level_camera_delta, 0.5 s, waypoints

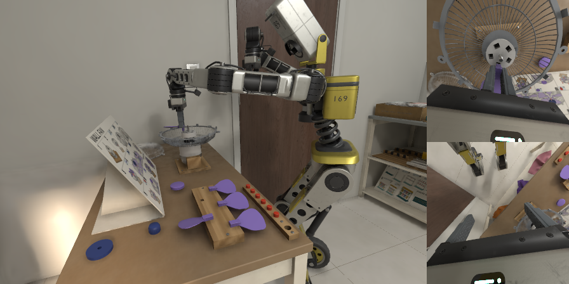R 178 29 976, 0 100 0, -39 0 -92, 110. L -152 175 913, 1 100 0, -1 0 -100, 13. Base. Camera 371, -2 28 96, 100 6 0

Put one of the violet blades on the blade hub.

L501519499500499501487 B500500500
